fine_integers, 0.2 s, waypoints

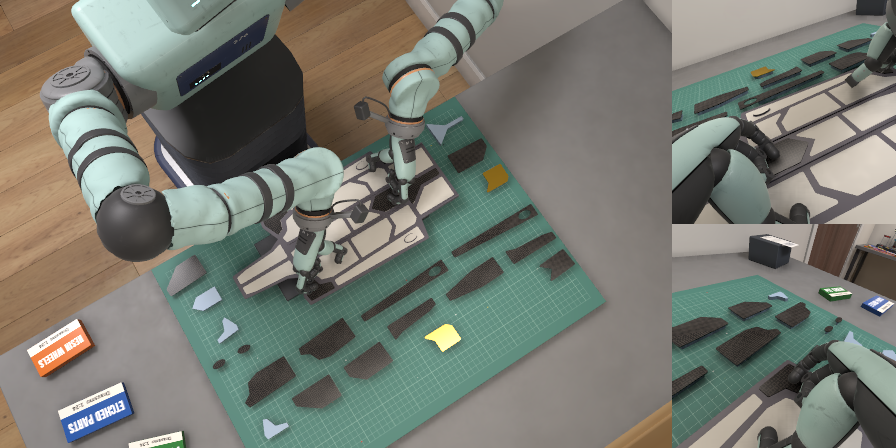R 549 -88 46, 49 16 -86, 15 -98 -10, 31, tips 13 9 91, 13 69 91, 5 37 62. L 479 86 45, -16 -48 -86, -98 14 10, 31, tips 12 -9 91, 13 -69 91, 5 -37 62. Base. Camera 698 -192 1016, -21 17 -96, 63 77 0
54893,-8835,4584,-29016,-1813,-7775,3126,1293,917,9101,1318,6937,9099,491,3669,6200,47870,8611,4518,17718,-19841,3603,3135,1233,-898,9086,1336,-6930,9057,509,-3657,6228,0,0,0

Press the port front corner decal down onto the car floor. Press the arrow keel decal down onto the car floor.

55342,-9196,6386,-29042,-1827,-7732,3124,1214,853,9121,1273,6951,9097,493,3628,6179,47800,7518,6293,17698,-19855,3631,3182,1225,-886,9079,1184,-6982,9201,510,-3658,6239,11,-79,9
